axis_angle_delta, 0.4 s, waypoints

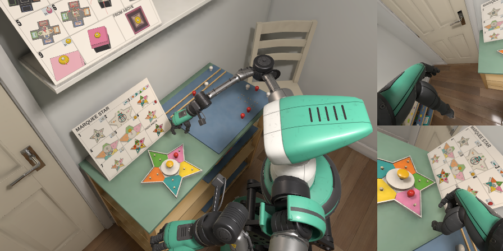R 525 -218 86, 2 0 -100, 94 33 2, 24, tips 15 19 124, 15 74 126, 6 43 74, -10 40 65, -21 38 58. L 382 371 427, 0 0 -100, -99 -16 0, 96, tips 15 12 123, 21 -106 124, 4 -106 125, -13 -107 122, -28 -104 102. Base. Camera 317 569 1158, 13 -61 -78, -98 -20 0

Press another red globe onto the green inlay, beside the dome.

right position: -0.2 -15.0 0.0; rotation: -0.18 0.98 -0.01 0.5; gripper: 2.5; thumb: 0.0 0.0 0.0; index: 0.0 0.0 0.0; middle: 0.0 0.0 0.0; ring: 0.0 0.0 0.1; little: 0.0 0.1 0.1
left position: 0.0 0.0 0.0
base: 0.0 0.0 0.0
